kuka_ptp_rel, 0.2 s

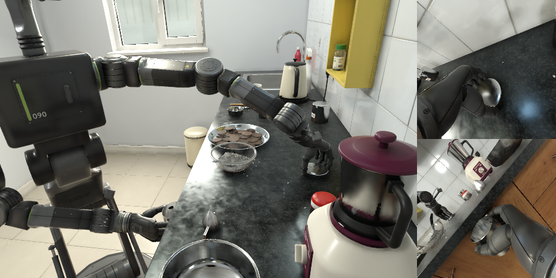R joints 13 2 -61 75 -124 -10 -136, 364 221 853, 3 100 -9, 100 -3 0, 68, tips 15 6 124, 21 88 125, 4 89 125, -13 90 122, -28 89 109. L joints 85 51 -114 40 -110 56 -100, 547 657 928, 1 2 -100, -26 -96 -2, 72, tips 15 -2 124, 22 -89 125, 4 -89 125, -13 -82 121, -28 -84 109. Torso joints 370. Camera 980 -40 1410, -76 50 -42, 57 82 -6

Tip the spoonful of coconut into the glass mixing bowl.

R: GRIP(53.0)
L: PTP_REL {A1 -0.37, A2 -0.33, A3 0.09, A4 -0.60, A5 0.18, A6 -0.24, A7 -0.15}
L: GRIP(57.0)
